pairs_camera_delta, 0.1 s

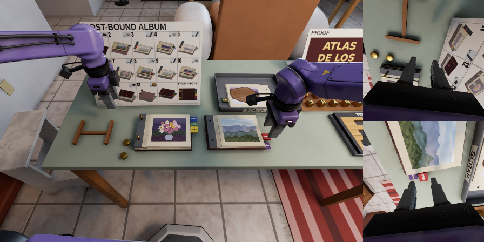R 295 26 580, 11 60 80, -1 -80 60, 35. L -236 -70 605, 0 59 81, 0 -81 59, 35. Base. Head 4 53. Camera 544, 0 -60 -80

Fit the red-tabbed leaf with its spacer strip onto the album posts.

R: position x=+3 y=+6 z=+8 rotation rx=+0.2 ry=+0.4 rz=-0.2 | L: position x=+0 y=+0 z=+1 | base forward=+0 left=+0 turn_left=+0.0 | head pan=+0.0 tilt=-0.1
